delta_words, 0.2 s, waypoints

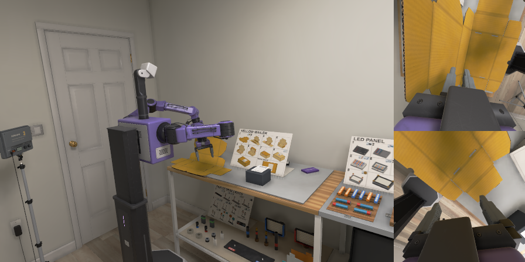R 26 520 1640, 11 99 10, 97 -13 21, 94. L 5 429 1903, 24 97 -4, -67 13 -73, 20. Base. Camera 655, -1 20 98, 100 6 0

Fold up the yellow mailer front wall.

R left 37 down 34 away 24 tipnear 1 ccw 14 tipright 1 L left 25 down 72 near 24 tipnear 1 tipright 1 close 5 B500500500
